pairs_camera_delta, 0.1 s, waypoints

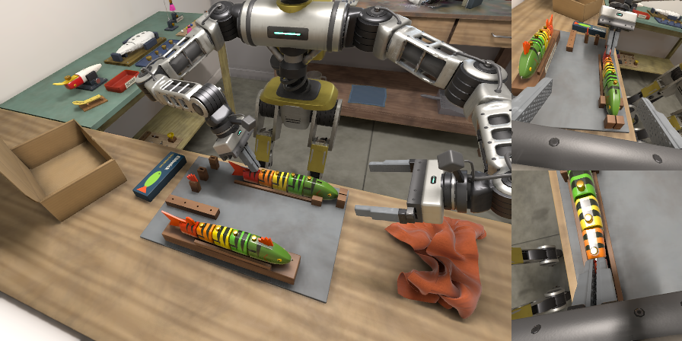R -4 -12 736, 51 71 49, -36 69 -63, 3. L 221 33 540, -79 -1 61, 46 -67 59, 110. Base. Camera 595, -7 -69 -72

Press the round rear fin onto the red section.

R: position x=+0 y=+4 z=+4 rotation rx=+0.0 ry=-0.2 rz=+0.0 grip=-3 | L: position x=+0 y=+0 z=+0 rotation rx=+0.1 ry=+0.2 rz=+0.0 | base forward=-1 left=+0 turn_left=+0.0
